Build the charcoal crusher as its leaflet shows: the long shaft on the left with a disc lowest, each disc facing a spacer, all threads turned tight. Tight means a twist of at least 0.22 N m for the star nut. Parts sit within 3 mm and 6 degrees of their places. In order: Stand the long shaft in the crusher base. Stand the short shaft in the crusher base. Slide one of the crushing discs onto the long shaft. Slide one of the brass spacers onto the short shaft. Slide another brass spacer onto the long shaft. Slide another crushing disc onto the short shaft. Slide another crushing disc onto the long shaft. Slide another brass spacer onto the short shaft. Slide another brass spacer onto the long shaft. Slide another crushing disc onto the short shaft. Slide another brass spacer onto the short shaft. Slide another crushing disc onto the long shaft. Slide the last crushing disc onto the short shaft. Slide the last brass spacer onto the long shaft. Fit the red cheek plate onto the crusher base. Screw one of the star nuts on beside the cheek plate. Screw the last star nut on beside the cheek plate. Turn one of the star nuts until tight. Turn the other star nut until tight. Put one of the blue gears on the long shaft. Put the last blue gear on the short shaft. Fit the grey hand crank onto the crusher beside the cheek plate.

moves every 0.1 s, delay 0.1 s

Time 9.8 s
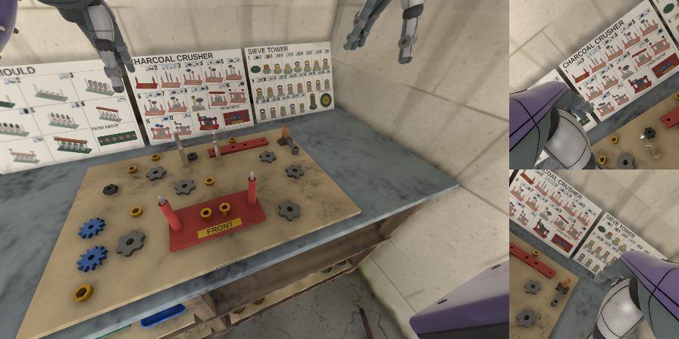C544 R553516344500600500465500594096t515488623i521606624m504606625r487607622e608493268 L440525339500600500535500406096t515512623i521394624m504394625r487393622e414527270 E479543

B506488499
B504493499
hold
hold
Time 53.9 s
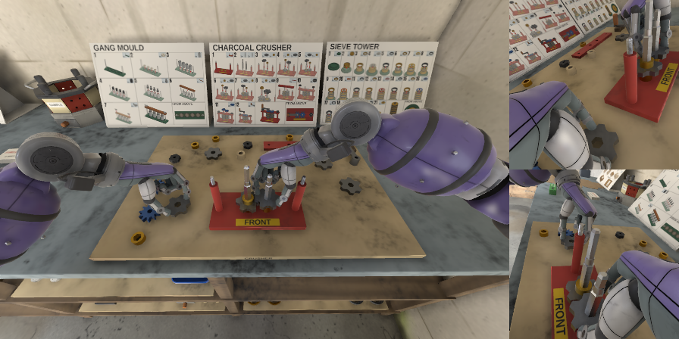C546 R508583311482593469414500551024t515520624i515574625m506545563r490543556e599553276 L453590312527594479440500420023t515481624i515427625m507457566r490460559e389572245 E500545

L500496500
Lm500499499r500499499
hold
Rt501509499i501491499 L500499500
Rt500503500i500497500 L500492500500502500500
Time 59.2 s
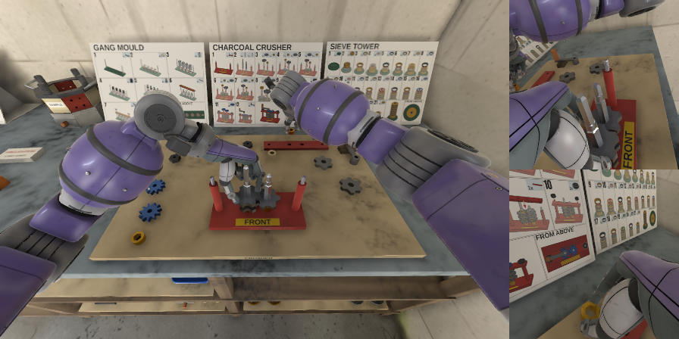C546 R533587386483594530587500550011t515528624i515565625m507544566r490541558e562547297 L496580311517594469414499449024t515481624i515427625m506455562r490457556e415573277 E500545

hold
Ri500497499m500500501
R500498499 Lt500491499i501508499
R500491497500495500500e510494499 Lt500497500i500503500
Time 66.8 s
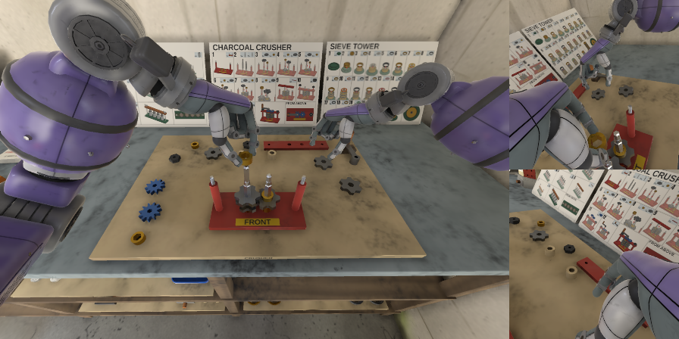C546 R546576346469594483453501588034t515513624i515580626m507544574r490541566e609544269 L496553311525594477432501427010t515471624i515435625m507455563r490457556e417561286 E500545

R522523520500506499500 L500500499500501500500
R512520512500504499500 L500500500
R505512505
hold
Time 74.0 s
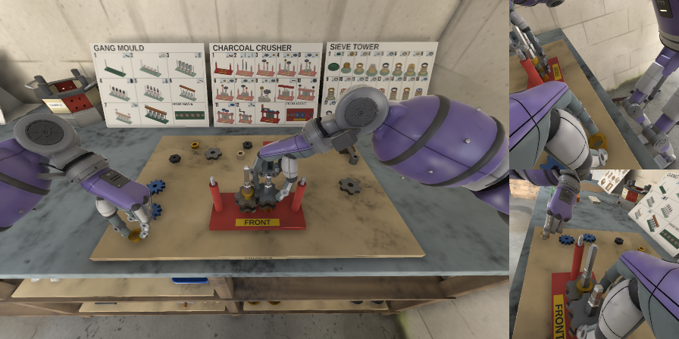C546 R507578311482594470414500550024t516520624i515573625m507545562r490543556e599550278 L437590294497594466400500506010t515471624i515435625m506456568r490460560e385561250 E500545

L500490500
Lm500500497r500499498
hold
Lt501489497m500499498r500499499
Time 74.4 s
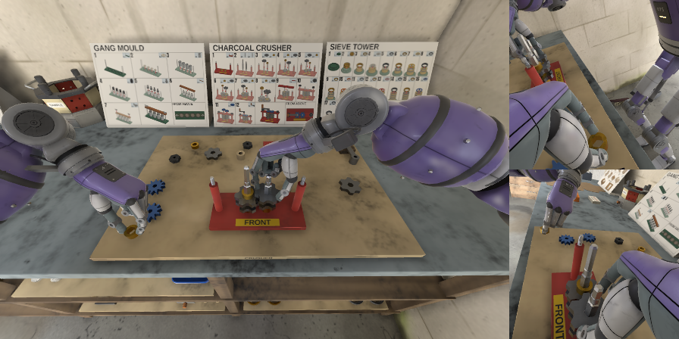C546 R507577311482594470414500550024t516520624i515573625m507545562r490543556e599550278 L437586294497594466400500506010t515471624i515435625m506456564r490458557e385560251 E500545

R500501500t500509499i500492499 L501499500
R500500500t500503500i500497500 L509491502500502500500e503499509
Rt500499500i500501500 L519483505500504500500e506495519
Rt500499500 L530478508500506500500e514496531
R500498500t500498500i500502500 L538476510499507500500e520495538
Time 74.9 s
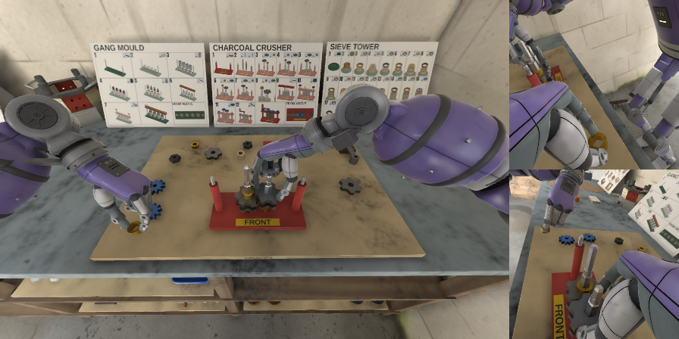C546 R507577311482594470414500550026t516519624i515574625m507545562r490543556e599550278 L441583294496594466400500509010t515471624i515435625m506455563r490458556e386559255 E500545

R500488500t500498500i500502500 L542476511499508500500e522489540
R501475500t500498500 L544476511500508500500e525486540
R503463501500502500500t500496500i500504500m500499503r500499503 L544476511500508500500e528484539
R508459503500505500500m500498507r500499505 L543477511500508500500e530484536
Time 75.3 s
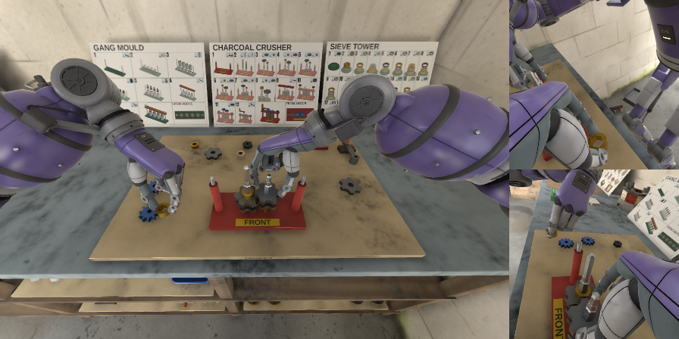C546 R507572311482594470414500550029t516517624i515577625m507545562r490543556e599548279 L458572299492594466402499521010t515471624i515435625m506455563r490458556e396555272 E500545

R522471507500509500500m500498508r500498506 L544477511500508500500e535484535
R537489511499513500500m500499507r500499505 L543477510500507500500e534479531
R544505513499514500500m500501505r500499504 L544476510501507500500e538478529
R544514513500513500500r500500503 L543477510500508499500e541479526
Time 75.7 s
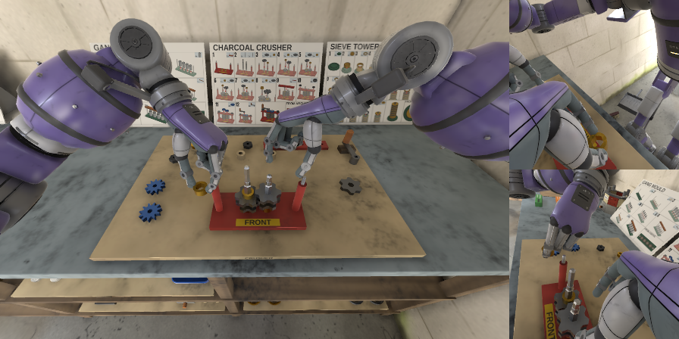C546 R517560314479594472421500561033t516514624i515580625m507543571r490541563e605541275 L477562304487594467406499533010t515471624i515435625m506455563r490458556e411547287 E500545

R544519514500514500500 L544478511500508499500e542473523
R543520513500514500500r500500501 L543481511501508500500e543474518
R544520513500514500500 L542492510500508500500e545484514
R544520513500514499500m500500501 L539507509500507500500e539491509
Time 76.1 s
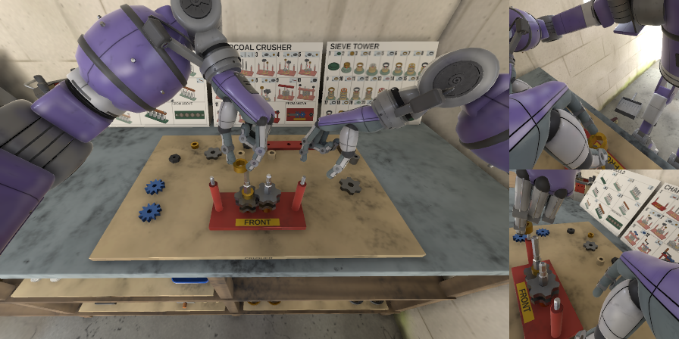C546 R536567320473594477435500576033t515513624i515580625m507544573r490540566e615542261 L496552308483594469410499544010t515471624i515435625m506455563r490458556e430536298 E500545

R543520514500514499500 L525517506501505500500e522496504
R542519514501514499500 L509520503501504500500e508502501
R540521512501513500500 L501514501
R536523510500512500500
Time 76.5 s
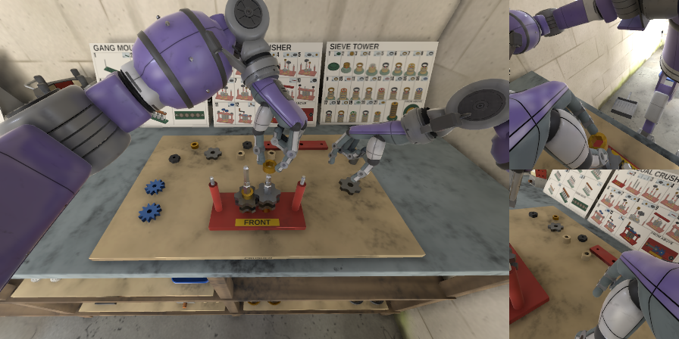C546 R555576326470594483453501588033t515513624i515580625m507544574r490540566e620541250 L507558311480594471415498552010t515471624i515435625m506455563r490458556e441534300 E500545

R527523507500511499500
R515520504500508499500
R506511502
R501503501500501500500
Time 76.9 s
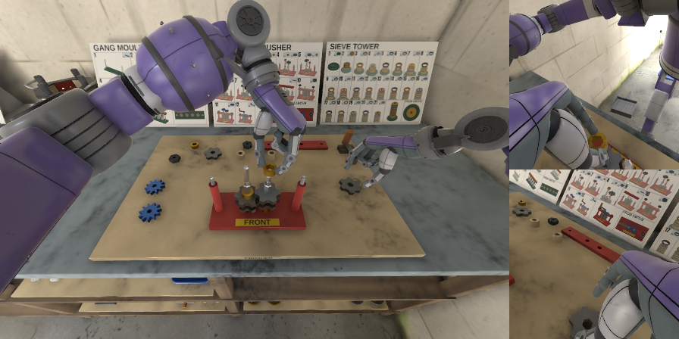C546 R566585330468594488467501595033t515513624i515580625m507544574r490540566e622541245 L507559311480594471415498552010t515471624i515435625m506455563r490458556e441535300 E500545

hold
hold
R500500500 L500503500
L499508500499499499500
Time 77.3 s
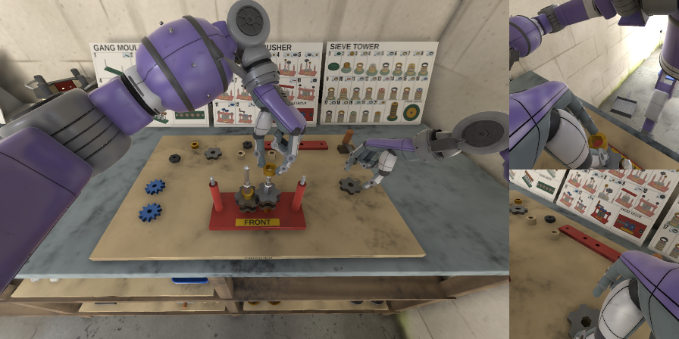C546 R567586330467594488468501595033t515513624i515580625m507544574r490540566e622541245 L507559311480594471415498552010t515471624i515435625m506455563r490458556e441535300 E500545

L499515500
L500519500500500500500
L500518500
L500514500
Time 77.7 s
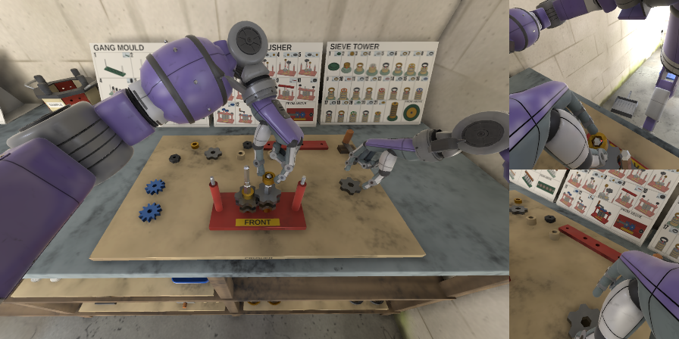C546 R567586330467594488468501595033t515513624i515580625m507544574r490540566e622541245 L507566311481594470414499552010t515471624i515435625m506455563r490458556e440539300 E500545

L500514500
L500515500
L500514500
L500511500
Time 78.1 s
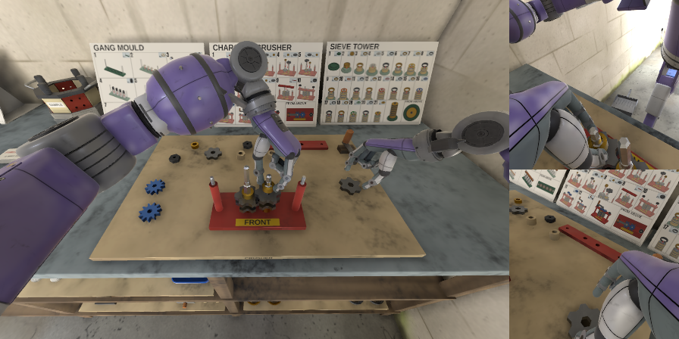C546 R567586330467594488468501595033t515513624i515580625m507544574r490540566e622541245 L507572311481594470414499552010t515471624i515435625m506455563r490458556e440542299 E500545

L500506500
L500502500
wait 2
Lt501495499i501505499
L500499500t499500500i500501500
Lt500501500i500499500
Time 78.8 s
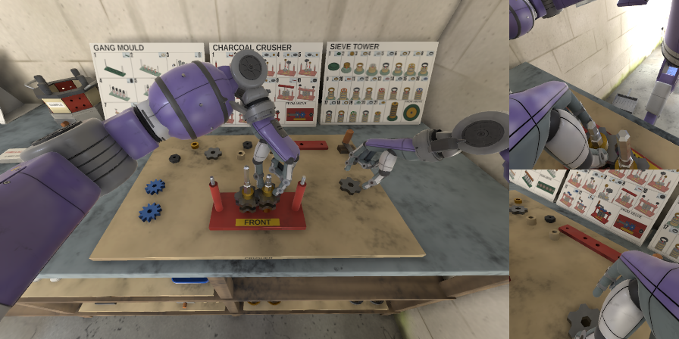C546 R567586330467594488468501595033t515513624i515580625m507544574r490540566e622541245 L507575311481594470414499552011t515471624i515434625m506455563r490458556e440544299 E500545

L500498500t500502500i500498500
L500488500t500502500i500498500e499490501
L500475500t500499500i500501500
L499464502500496500500t500506500i500495500m500501504r500501503
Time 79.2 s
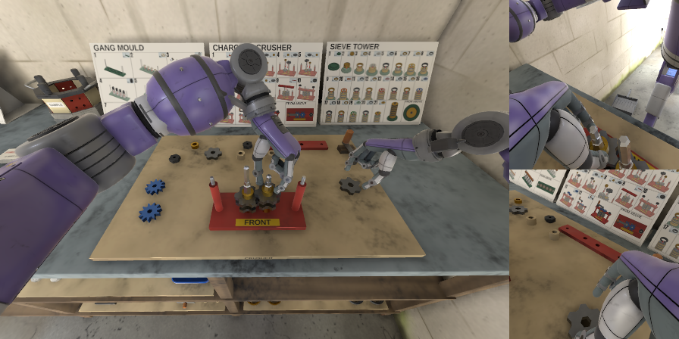C546 R567586330467594488468501595033t515513624i515580625m507544574r490540566e622541245 L507571311481594470414499552014t515473624i515432625m506455563r490458556e440542299 E500545

L496459505500491500500t500512500i500488500m500500506r500501505
L488464514500486500500t500513500m500500506r500502506
L480475524500484500500m500500506r500501506
L475494532500483500500m500501505
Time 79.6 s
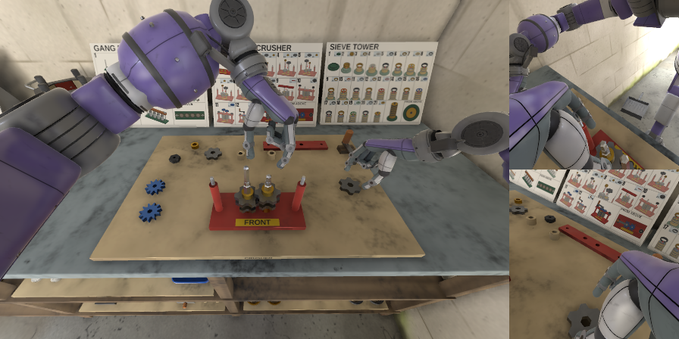C546 R567586330467594488468501595033t515513624i515580625m507544574r490540566e622541245 L504555316486594468407499538031t514484624i515421625m506456569r490459562e437535300 E500545

L473512534500483500500r500500503e481503495
L473522534500483500500m500500502e482506495
L472525534500482500500e483507495
L473525533501482500500
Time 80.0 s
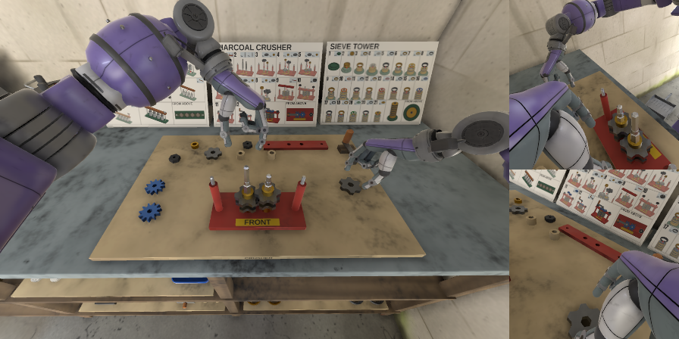C546 R567586330467594488468501595033t515513624i515580625m507544574r490540566e622541245 L493560330495594465401499512033t514487624i515420625m506457574r490460566e429534298 E500545

L474524533501483500500
L474523533501483500500
L474524533500483500500
L474524533501483500500
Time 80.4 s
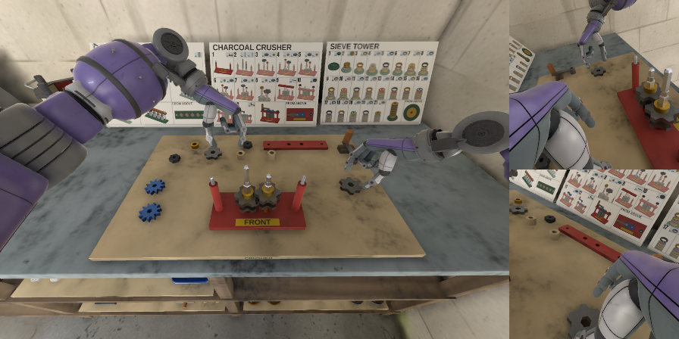C546 R567586330467594488468501595033t515513624i515580625m507544574r490540566e622541245 L481571345505594465401499486033t514487624i515420625m506456574r490460566e425538296 E500545

L475524532501483500500
L474524532501483500500
L476522530501485500500
L481518525501487501500
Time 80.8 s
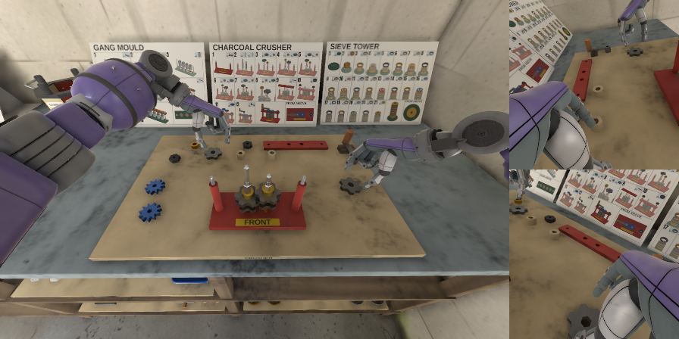C546 R567586330467594488468501595033t515513624i515580625m507544574r490540566e622541245 L470581359514594468408500461033t514487624i515420625m506456574r490460566e426540296 E500545

L488512517500491501500
L494506510500495500500
hold
hold
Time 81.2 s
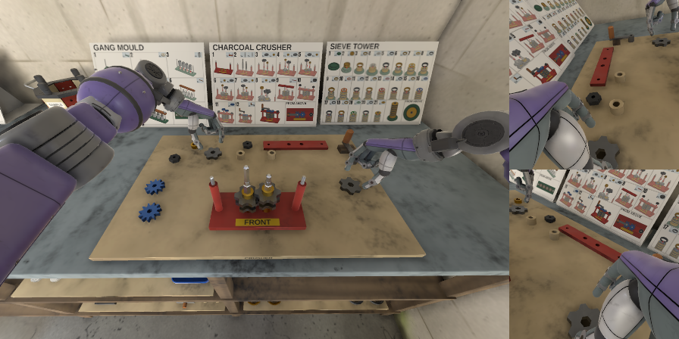C546 R567586330467594488468501595033t515513624i515580625m507544574r490540566e622541245 L466586365517594469413500451033t514487624i515420625m506456574r490460566e433540298 E500545

hold
L500512500501500501500
L499523500t500497500i500502500
L499523500t500491500i500508500
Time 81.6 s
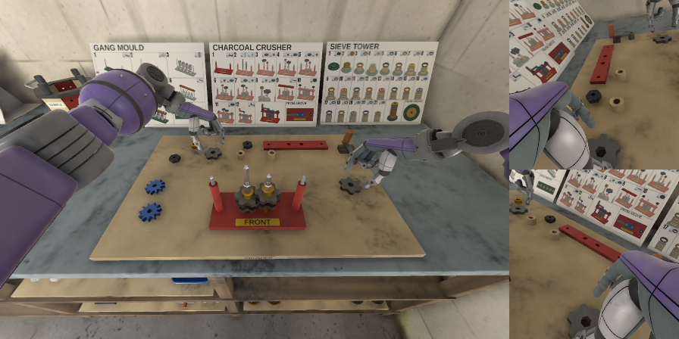C546 R567586330467594488468501595033t515513624i515580625m507544574r490540566e622541245 L466589365516594470413499451033t514487624i515420625m506456574r490460566e433541298 E500545

L500516500t500499500i500502500
L501508500t501495500i501505500m500500499r500500499
Lt501491499i501508499m500500497r500500497
Lt501487498i501512498
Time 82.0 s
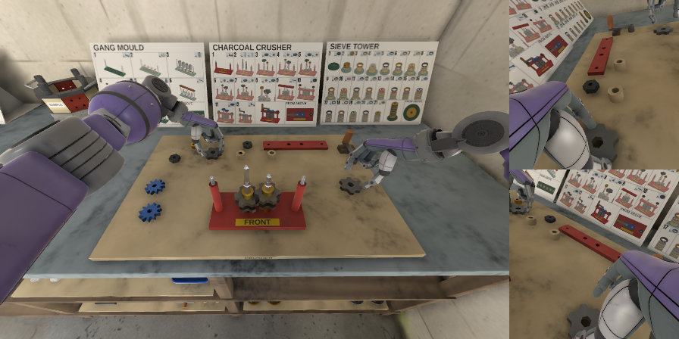C546 R567586330467594488468501595033t515513624i515580625m507544574r490540566e622541245 L466594366516594470413500451026t515482624i515425625m506456573r490460565e435543298 E500545

L500502500500501500500m500500497r500500497
Lt501487498i501511498m500500497r500500497
L501500500t500487498m500500497
L501493500m500500497r500500497
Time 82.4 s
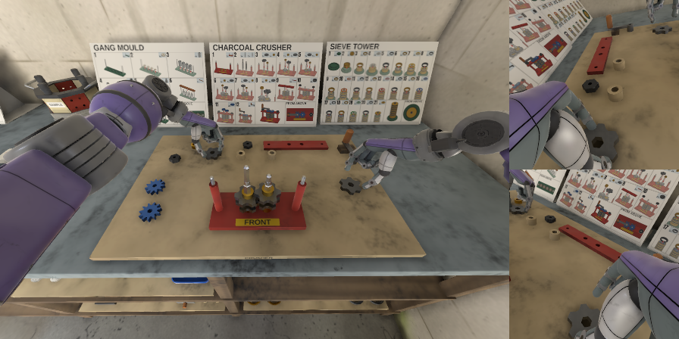C546 R567586330467594488468501595033t515513624i515580625m507544574r490540566e622541245 L465594365516594470413499451024t515481624i515427625m506456569r490460561e436543298 E500545

L500484500m500500497
L500480500t501490499i501509499m500500497r500499497
L500483500t501494499i501506499m500500497
L500490500t501493499i501507499m500499498
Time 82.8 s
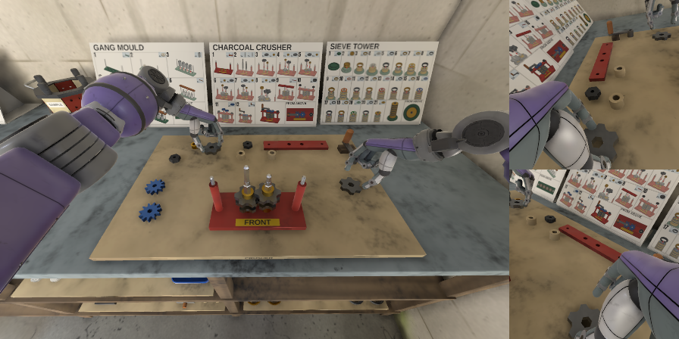C546 R567586330467594488468501595033t515513624i515580625m507544574r490540566e622541245 L465588365516594470413499451024t515480624i515426625m506456565r490459558e433541298 E500545

L500496500t501491499i501509499m500499498r500499499
Lt501490498i501510498
Lt501488498i501511498r499499499
L500498499i501512498
L504491493r500499499e479499493
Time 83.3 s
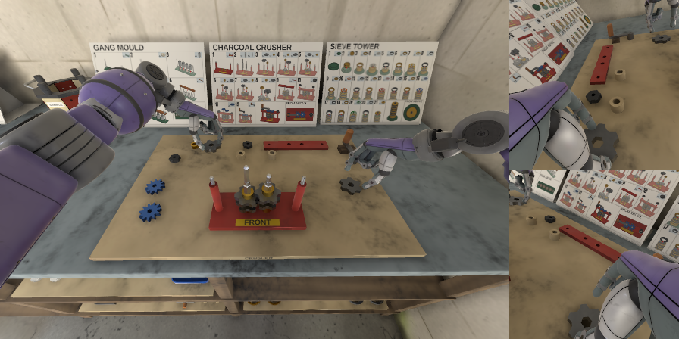C546 R567586330467594488468501595033t515513624i515580625m507544574r490540566e622541245 L466587365516594470413499451024t515480624i515427625m506455563r490458557e433540298 E500545

L509483485
L513478475500499500500
L518474468
L520474464
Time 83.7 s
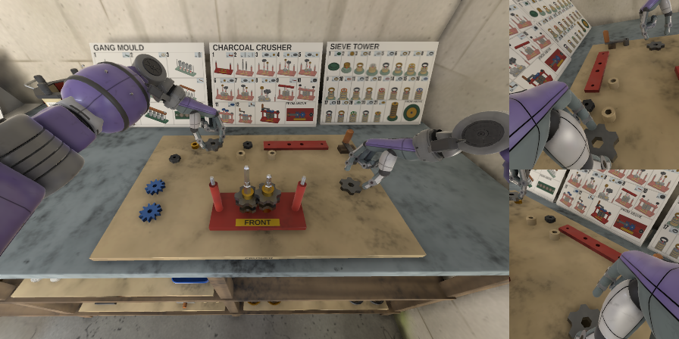C546 R567586330467594488468501595033t515513624i515580625m507544574r490540566e622541245 L469580359516594471413499451024t515480624i515427625m506455563r490457556e420541293 E500545

L521474462
L521475463
L522474463499499499500
L521474464e487489492
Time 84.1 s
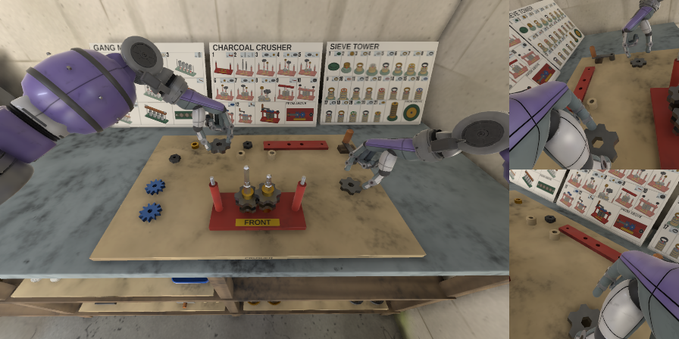C546 R567586330467594488468501595033t515513624i515580625m507544574r490540566e622541245 L478569343516594471413499450024t515480624i515427625m506455563r490457556e408540287 E500545

L520474464e490487494
L520475463e493488496
L521476464
L521478464
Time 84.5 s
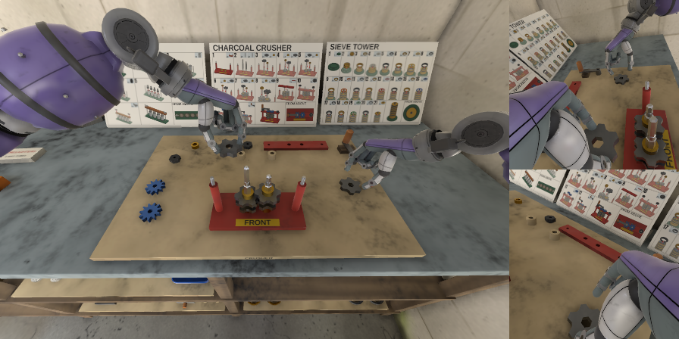C546 R567586330467594488468501595033t515513624i515580625m507544574r490540566e622541245 L487558327516594471414499450024t515480624i515427625m506455563r490457556e404535284 E500545

L520482465
L514495474
L509505484
L504506494499499500500
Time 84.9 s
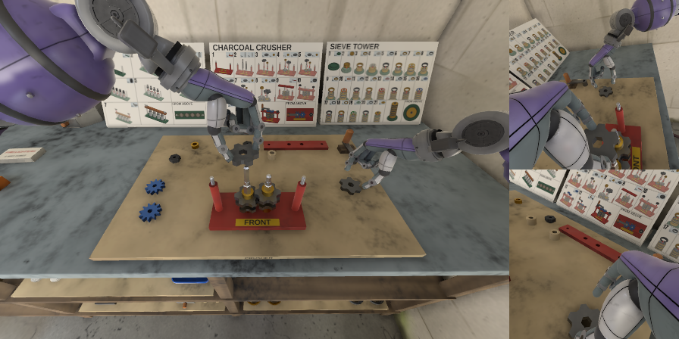C546 R567586330467594488468501595033t515513624i515580625m507544574r490540566e622541245 L495552313516594471414499450024t515480624i515427625m506455563r490457556e403532284 E500545

L501502499
hold
hold
R500512499 L499502500500501499500
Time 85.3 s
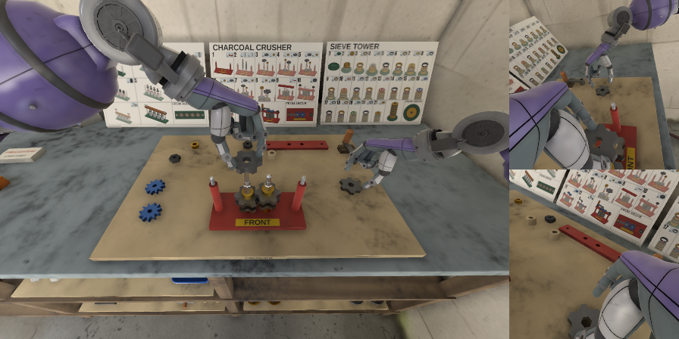C546 R567586330467594488468501595033t515513624i515580625m507544574r490540566e622541245 L496554311517594470414499449024t515480624i515427625m506455563r490457556e403532284 E500545

R501522499t500503500i500497500 L499506500500501498500
R501522500500501500500t500508500i500492500 L500513500500501499500
R500515500t500501500i500498500 L500520501
R500508500t500506499i501495499m500500499r500500499 L499525501e496508496
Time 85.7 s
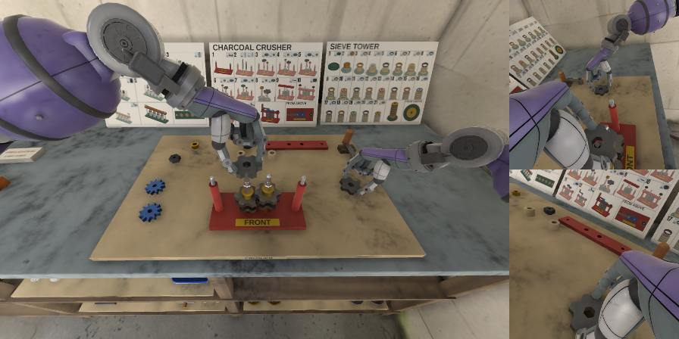C546 R567594330467594489469501595027t516518624i515576625m507544574r490540566e622543245 L496558311518594470413500450024t515480624i515427625m506455563r490457556e402535283 E500545

Rt500508499i501492499m500500497r500500497 L499525500
Rt500512498i501489498 L500519500
Rm500500497r500500497 L501515500
Rt500513498i501489498m500500497r500500497 L501514500
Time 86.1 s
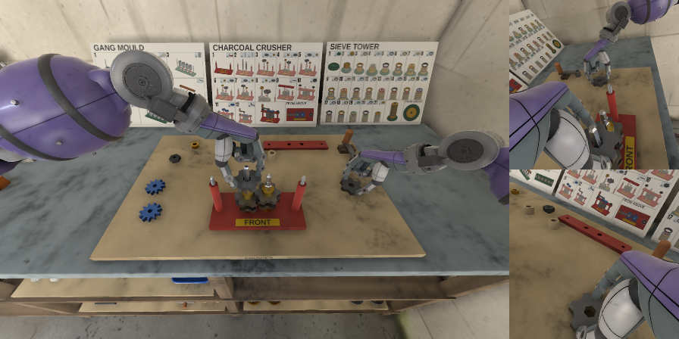C546 R567595330467594489469500595025t516519624i516573625m507544572r490540563e622543245 L496567311518594470413500450024t515480624i515427625m506455563r490457556e401539282 E500545

R500501499m500500497 L500515500
R500494499m500500497r500500497 L500513500t500488498
R500485500m500500497r500501497 L500511500
R500480501 L500506500
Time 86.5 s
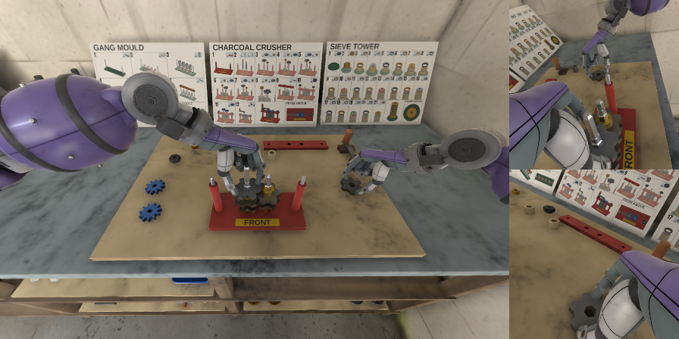C546 R567593330467594489469501595024t515520624i516573625m507544568r490540559e622543245 L496573311517594470413500450024t515480624i515427625m506455563r490457556e401542281 E500545

R500483500m500500497r500501498
R500489500 L500500500
Rm500500497r500501498
hold
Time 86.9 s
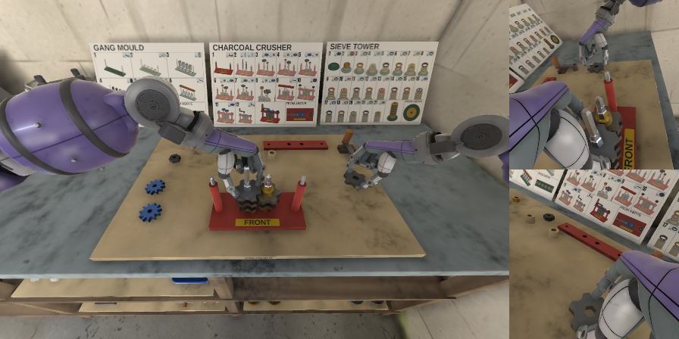C546 R567587330467594489469501595024t515520624i516573625m507544565r490542557e622541245 L496574311517594470413500450024t514480624i515427625m506455563r490457556e401542281 E500545

hold
R499490500500497500500 Lt501494499i501506499
R497480499500494500500 Lt500501500i500501500
R492473498500492500500e499494506 L500499500i500499500
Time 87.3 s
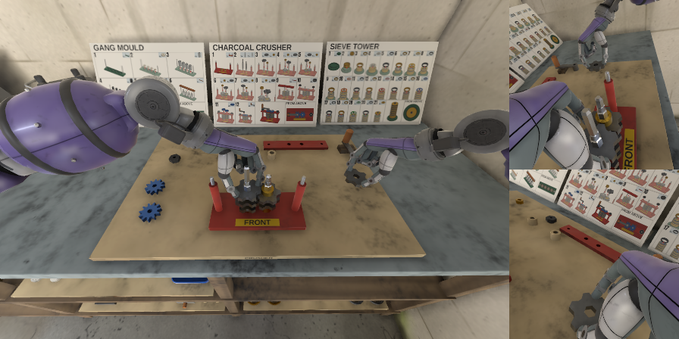C546 R567584330468594488466501594024t515520624i516573625m507544563r490542556e622541245 L496574311517594470413500450024t514481624i515426625m506455563r490457556e401542281 E500545

R486469496500491500500 L500497500t500501500i500498500
R478469494500490500500 L499487500t500502500i500498500
R472473491500489500500 L499475500t500503500i500497500
R467479490500489500500 L499463501t500504500i500497500m500501504r500501503
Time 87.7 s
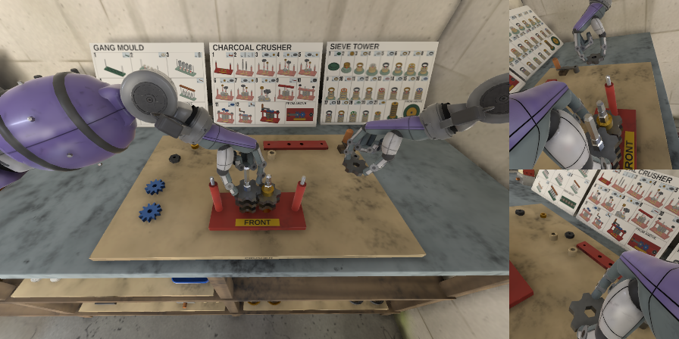C546 R559572327470594484453500589024t515520624i516573625m507544563r490542556e621539249 L496571311518594470413500450028t514483624i515424625m506455563r490457556e401541281 E500545

R464484489500489500500 L497458505500498500500t501496500i500503500m500501511r500503510e503479505
R464487489499489500500t502512498m500501500r500501500 L487471518500496500500t501496500i500503500e498483500
R464488489499489500500 L477487531500494500500t501491499i501507499m500500505r500501505
R462488489500489501500 L471500537500493500500t500497500i500503500m500500502r500500502
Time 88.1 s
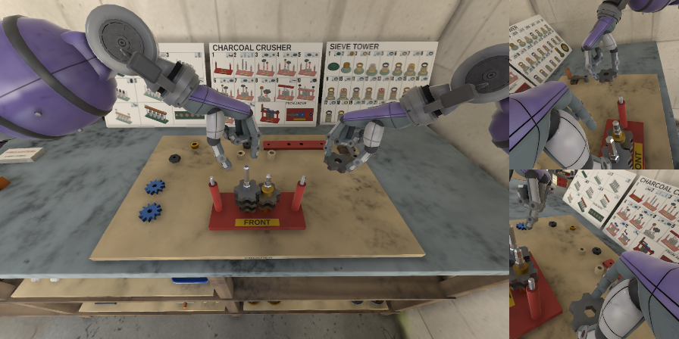C546 R544565323473594478439501580024t516520624i516573625m507545563r490543556e617540257 L492557316519594471416500447025t515481624i515425625m506456573r490460565e401534282 E500545

R462488488500489501500 L470507539500493500500t500497500i500504500
R462488488500489500500e485497524 L471511539500492500500t500501500i499500500
R462488488500489500500 L471512539500492500500t500497500i500503500
R463489488499489500500 L471511537501493501500t500501500i500499500
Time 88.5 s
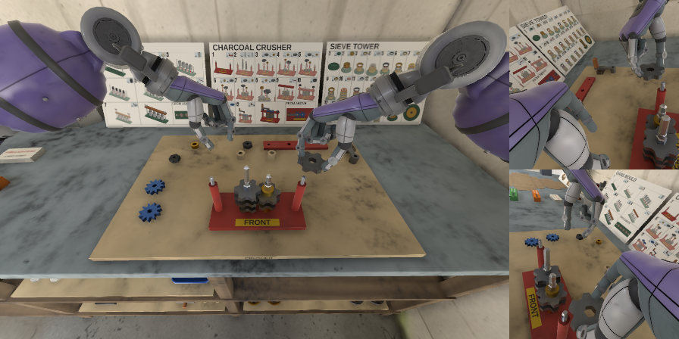C546 R528560317477594475427501568024t516520624i516573625m507545563r490543556e611540267 L480559333522594473422500437020t515478624i515429625m507457574r490460566e400535281 E500545

R463490488499489501500 L471511538501493501500
R464493490500490501500 L472512539500492500500e506501504
R467498490500491501500 L472512539500492500500e509499507
R477505493500493500500 L472511538501493501500e512499509
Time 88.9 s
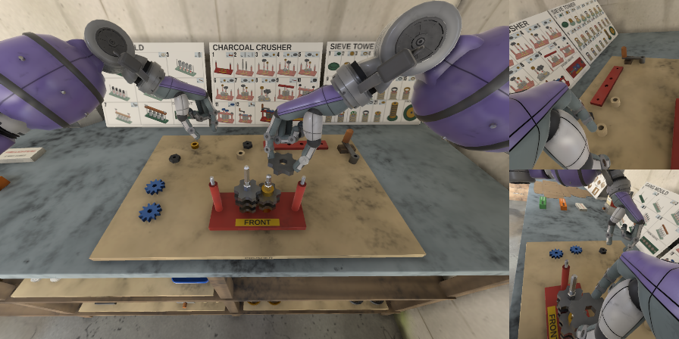C546 R512556312481594471417501556024t516520624i516573625m507545563r490543556e602540278 L467564350525594475430500429021t515478624i515428625m507457574r490460566e402537283 E500545

R489510497500496500500 L472512537501493501500e515501511
R496508499 L473514537501493500500e518500513
L474518536500492500500
L478525531500492501500
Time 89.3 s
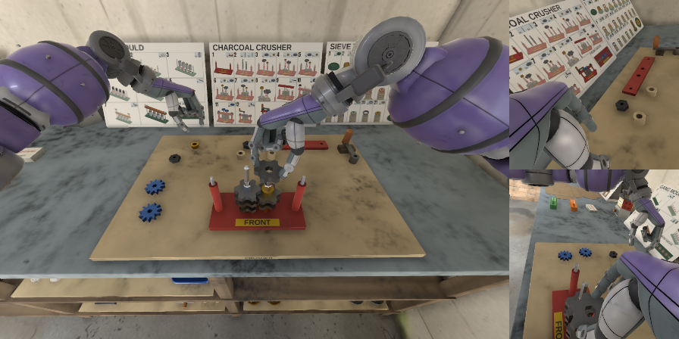C546 R507559311483594470414501551024t516520624i516573625m507545563r490543556e598542281 L455570367528594478437500422021t515478624i515428625m507457574r490460566e409537288 E500545

L482531524501493501500
L490529515501495501500
L496523507501496501500
L499513503
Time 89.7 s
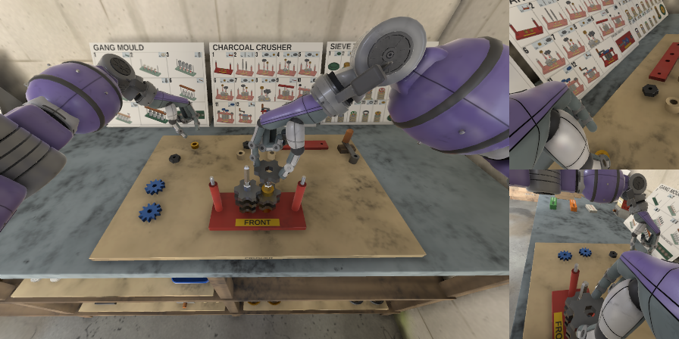C546 R507559311483594470414501551024t516520624i516573625m507545563r490543556e598542281 L449582376529594480445500417021t515478624i515428625m507457574r490460566e418539293 E500545

L499504500
hold
hold
R501503501500499500500 L501508500500502500500
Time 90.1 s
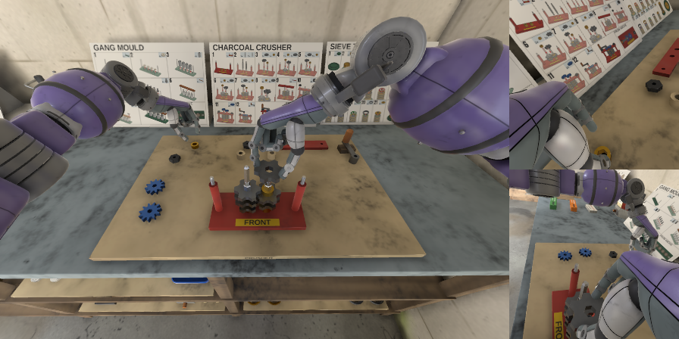C546 R507559311483594470414501551024t516520624i516573625m507545563r490543556e598542281 L448585376529594482446500416021t515478624i515428625m507457574r490460566e418541292 E500545

R501507502500498500500 L500516499499504500500
R500514501 L500519500
R500520500 L500516500500501500500t500497500i500502500
R500519500 L500513500t500492500i500508500
